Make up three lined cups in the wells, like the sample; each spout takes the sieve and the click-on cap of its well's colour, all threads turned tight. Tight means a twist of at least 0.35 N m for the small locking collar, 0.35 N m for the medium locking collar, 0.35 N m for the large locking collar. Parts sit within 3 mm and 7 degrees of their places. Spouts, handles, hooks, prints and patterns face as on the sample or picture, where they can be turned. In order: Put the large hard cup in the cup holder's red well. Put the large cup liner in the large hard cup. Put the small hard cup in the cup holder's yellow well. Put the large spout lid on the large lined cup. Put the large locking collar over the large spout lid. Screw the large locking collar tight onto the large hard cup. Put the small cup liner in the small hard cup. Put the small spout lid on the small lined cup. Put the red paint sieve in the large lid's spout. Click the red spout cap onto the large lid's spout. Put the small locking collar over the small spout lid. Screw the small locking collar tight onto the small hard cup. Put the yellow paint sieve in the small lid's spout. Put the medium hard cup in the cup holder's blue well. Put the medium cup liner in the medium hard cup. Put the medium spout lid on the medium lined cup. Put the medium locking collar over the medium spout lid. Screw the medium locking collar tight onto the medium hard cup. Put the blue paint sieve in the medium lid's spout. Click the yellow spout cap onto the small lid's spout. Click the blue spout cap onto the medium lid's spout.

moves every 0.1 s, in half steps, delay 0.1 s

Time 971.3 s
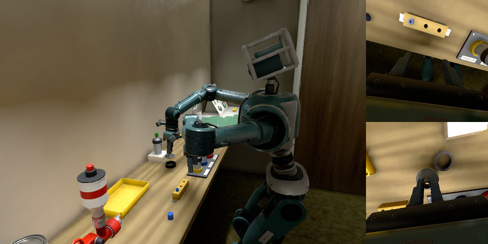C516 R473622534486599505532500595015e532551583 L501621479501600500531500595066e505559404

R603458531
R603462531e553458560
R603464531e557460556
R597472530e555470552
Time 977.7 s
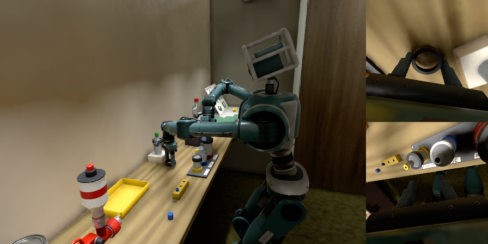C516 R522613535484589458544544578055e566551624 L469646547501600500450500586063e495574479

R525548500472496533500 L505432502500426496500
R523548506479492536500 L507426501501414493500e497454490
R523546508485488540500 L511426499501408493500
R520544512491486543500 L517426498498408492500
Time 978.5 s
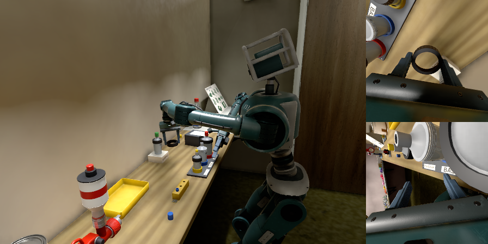C516 R532633538452556432494575566071e596577635 L476615547508600504402509484063e494556474

R500518516527488551500 L564462497494406489500
R494512514530496548500 L571478496492408489500e504464482
R491508514529502546500 L577492495491408487500e505466484
R490502510527508542500 L580502496491408487500
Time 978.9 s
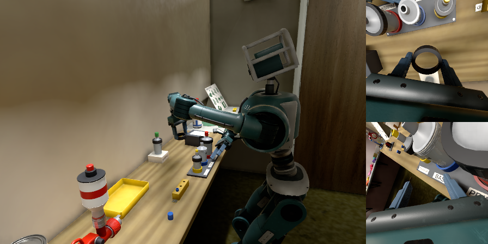C516 R533637541439547437463553576071e607586634 L489607546512599506436513424063e495548469

R487498509525512539500 L577510495489408488500
R484496508523518535500 L574520495488408486500
R481496508521522532500 L569532497488412486500
R479494507519526531500 L551544498488422486500
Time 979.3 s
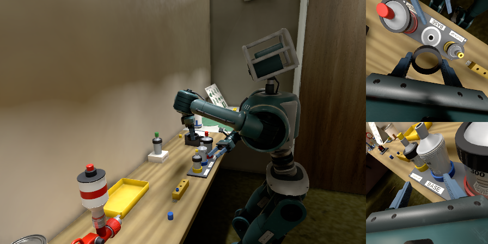C516 R530637543421538451458525587071e612595631 L506609545517598508500509400063e496543467

R478494510518530529500e488560473 L533548498490438490500
R478494510514532526500e483562468 L515542499494464494500
R480494506511530521500 L506530499
R482498505508528516500 L500516500500498500500
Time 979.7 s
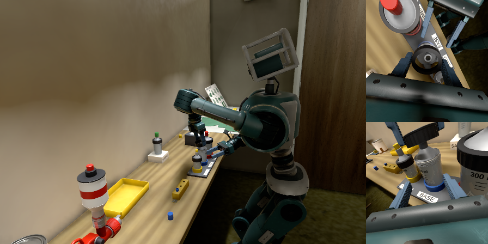C516 R525636545407524473474506596071e610607625 L514618545520598510544500410063e496543468

R482500505506526511500
R474504502504516507500
R466504500502506504500
R465504498500502500500
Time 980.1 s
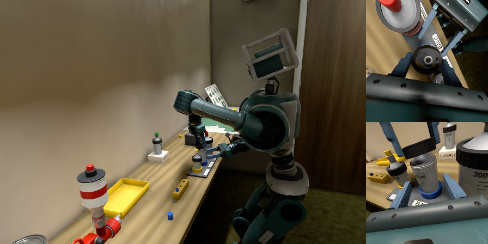C516 R521636546402516491491499600071e607618618 L514620545520598510545500411063e496544469

R474504498
R483502498
R488502499
hold
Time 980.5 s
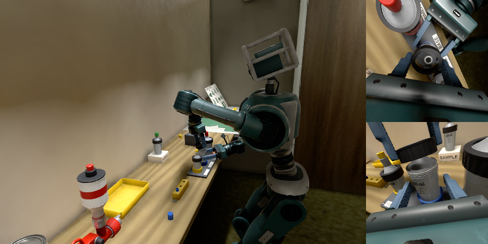C516 R515637545402516492492499600071e603620616 L514620545520598510545500411063e496544469

hold
hold
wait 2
L502498499
hold
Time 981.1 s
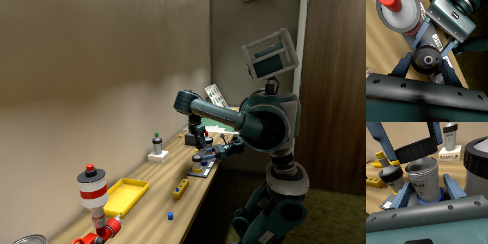C516 R514637545402516492492499600071e602620616 L514620545520598510545500411063e496544469

L503498501
hold
hold
L499508498
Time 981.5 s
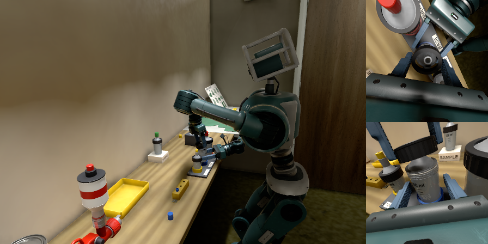C516 R514637545402516492492499600071e602620616 L515620545520598510545500411063e496543469

L499514498499498498500
L500514500
L501510502500500500500
L504506503
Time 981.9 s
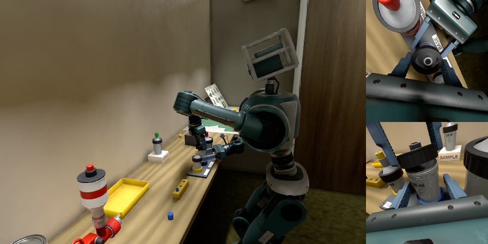C516 R514637545402516492492499600071e602620616 L515622545521597510546499411063e496545469

L506504503
L506506503
L504508503497500504500
L500508500492500515500
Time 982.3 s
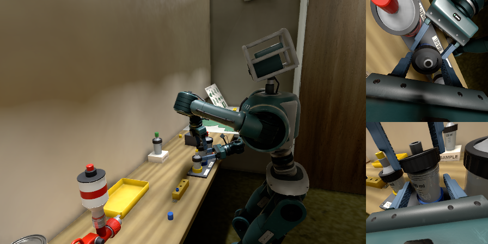C516 R514637545402516492492499600071e602620616 L516623545520598510545499411063e496545470

L497508499487500527500
L499504498491500521500
hold
hold
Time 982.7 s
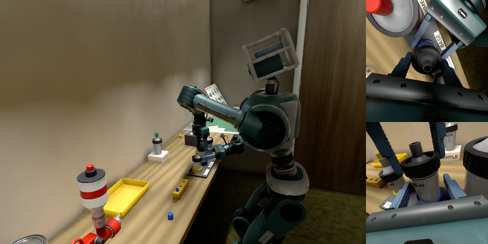C516 R514637545402516492492499600071e602620616 L516625545506600503546500411063e500540476

hold
L501502502497500506500
R500500500500500500472 L498506501493500513500
L498508501
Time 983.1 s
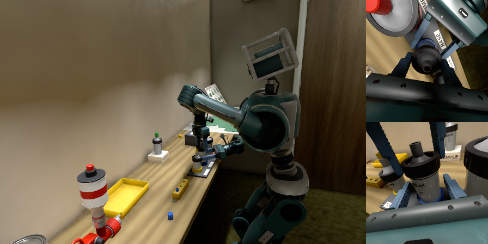C516 R514637545402516492492499600071e602620616 L516625545503600501545500411063e500540477

L500508500
hold
L499510498500504500500
L499510498500528500500
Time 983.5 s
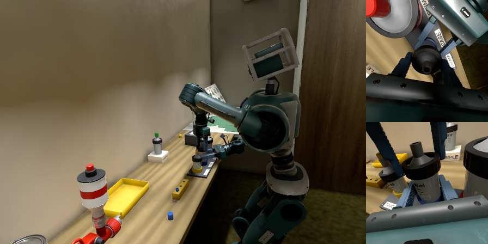C516 R514637545402516492492499600051e602620616 L516625545501600500545500411063e502539479

L499510498500556500500
L499510498500582500500
L499510498500596500500
R499500498500500500500 L499510498500604500500
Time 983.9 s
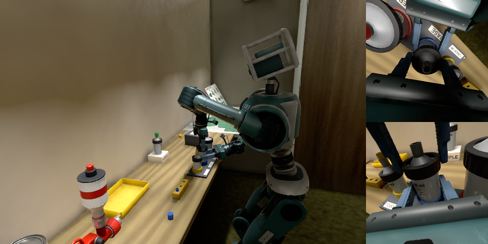C516 R514637545402516492492499600052e602620616 L516625545501600500501500400063e500541478

L499510498500606500500e492520498
L499510498500606500500
L497510499500606500500
L497508499500606500500
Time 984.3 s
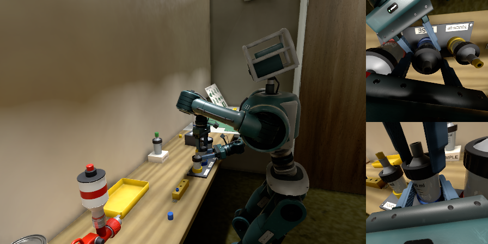C516 R514637545401515492492499600053e602620616 L516625545501600500430500428063e498545477

L497508499500606500500
L497506499500606500500
L497506499500606500500
L497506499500606500500
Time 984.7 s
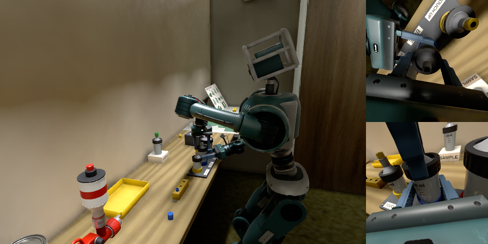C516 R514637545401515493492499600053e602621616 L515626545501600500400501498063e497550476

L497504499500606500500e496512497
L497504499500606500500
L498504501500606500500
L498504501500606500500
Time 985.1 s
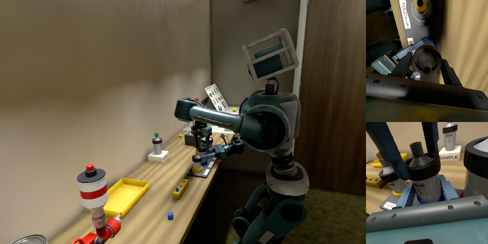C516 R514637545401516493492499600053e602621616 L515626545500600500428501569063e496553475

L498504501500606500500
L498504501500606500500
L498504501500606500500e498510501
L498504501502606499500
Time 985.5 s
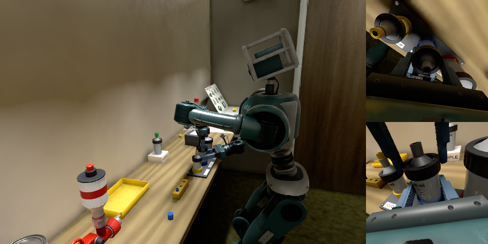C516 R514637545401516493492499600053e602621616 L515626545500600499499501600063e495556475

L498504501502604499500
L498504501500606500500
R500500500 L501504502500606500500
L501504502500602500500
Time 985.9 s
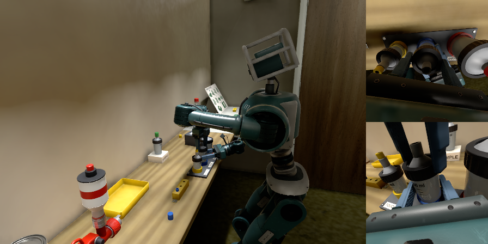C516 R514637545402516493492499600053e602621616 L515626545500600500569500572063e494558475

L500504500500594500500
L500504500500582500500e499502498
L500504500500566500500
L500504500500538500500
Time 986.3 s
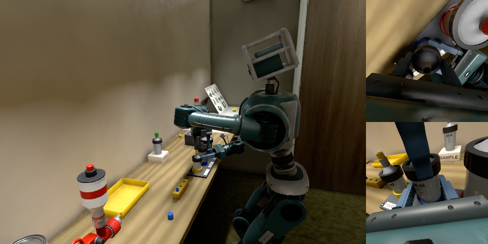C516 R514637545402516492492499600053e602620616 L515626545500600500599500515063e494560475

L500504500500514500500
hold
hold
L498504501500500500510
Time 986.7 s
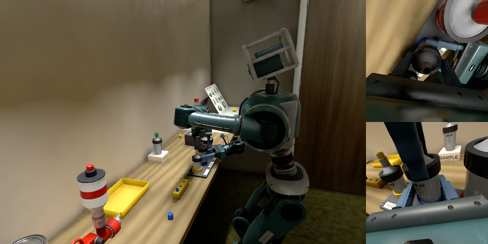C516 R514637545402515492492499600053e602620616 L515626545500600500600500504063e494560475

hold
hold
hold
L502500499500496500500
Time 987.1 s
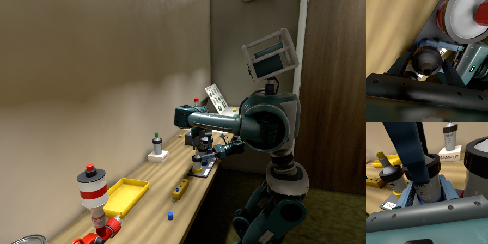C516 R514637545402516492492499600053e602620616 L515627545500600500600500504073e494560475

L500500500500472500500
L499500498500442500500
L500500500500418500500
L500500500500404500500
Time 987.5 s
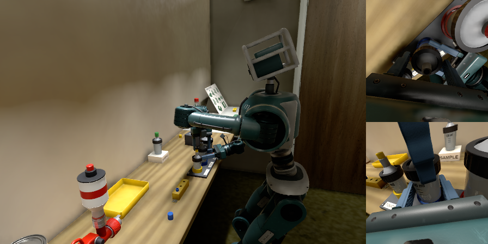C516 R514637545402516492492499600053e602620616 L515627545500600500594500533073e494560475

L500500500500396500500
L500500500502394499500e502486499
L500500500502394499500
L500500500500394500500
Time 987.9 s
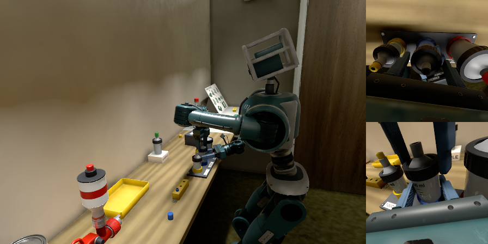C516 R514637545402516492492499600053e602620616 L515627545500600500544500590073e494558475

L500500500500394500500
L500500500500394500500
L500500500500394500500
L500500500500394500500e504484503
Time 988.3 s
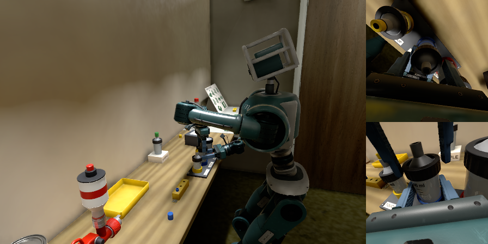C516 R514637545402516492492499600053e602620616 L515627545500600500467500594073e495556475

L500500500500394500500
L500500500500394500500
L500500500500394500500
L502500499500394500500
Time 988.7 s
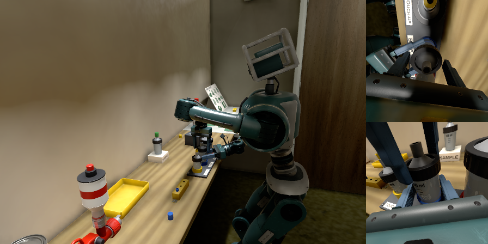C516 R514637545402516492492499600053e602620616 L515627545500600500410500543073e496553476

L502500499500394500500e506480503
L500500500500394500500
L500500500500392500500
L500500500500394500500
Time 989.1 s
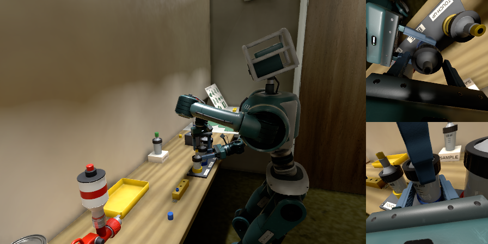C516 R514637545402516492492499600053e602620616 L515627545500600500406500465073e497549477

L499500498500396500500
L500500500500394500500
L500498500500392500500e512474505
L500500500500394500500
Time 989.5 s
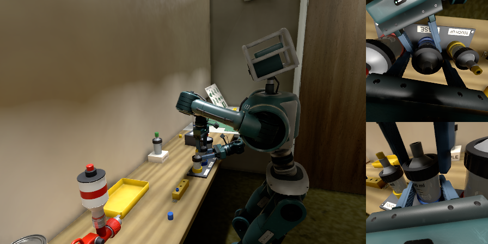C516 R514637545402516492492499600053e602620616 L515627545501600500459500409073e498546477

L502500499500394500500
L500500500500394500500
L500500500500398500500
L500500500500406500500
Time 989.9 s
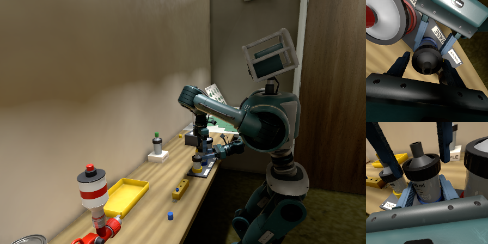C516 R514637545402516492492499600053e602621616 L515626545500600500537500407073e501541479

L500500500500418500500
L500500500500434500500
L499500498500462500500
hold
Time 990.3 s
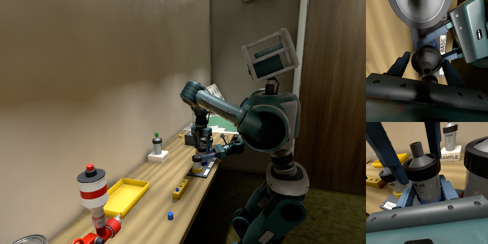C516 R514637545402516492492499600053e602621616 L515627545500600500580500441073e503537480

hold
L500500500500500500485
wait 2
L501500502
hold
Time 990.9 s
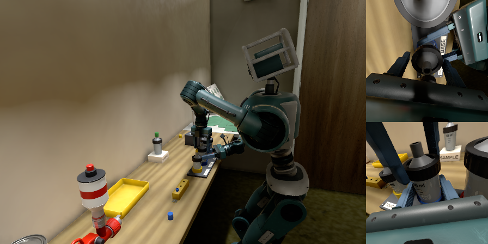C516 R514637545402516492492499600053e602621616 L515626545500600500582500442069e504536480

hold
L500500500500506500500
L500500500500530500494
L500500500500556500500
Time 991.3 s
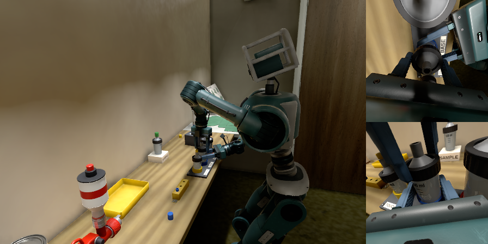C516 R514637545402516492492499600053e602621616 L515626545500600500581500441063e504536480

L500500500499580498500
L500500500499596498500
L500500500500602500500
L500500500500604500500
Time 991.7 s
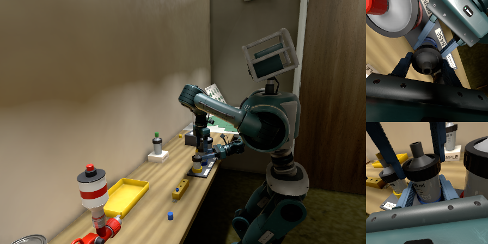C516 R514637545402516492492499600053e602621616 L515626545501600500537500407063e501541479

L500500500500604500500
L500500500500604500500e492514493
L500500500500606500500
L500500500500604500500
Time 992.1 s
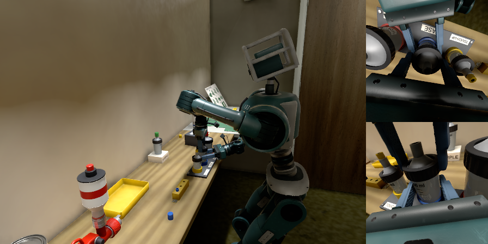C516 R514637545402515492492499600053e602621616 L515627545501600500461500408063e498545477

L500500500500606500500
L499500498500606500500
L499500498500604500500
L500500500500604500500
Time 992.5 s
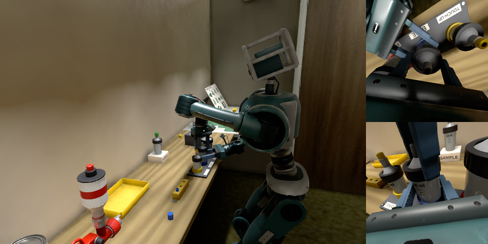C516 R514637545402515492492499600053e602621616 L515627545501600500407501462063e497550476

L500500500501606502500
L500500500501606502500e497508499
L498500501500604500500
L498500501500606500500
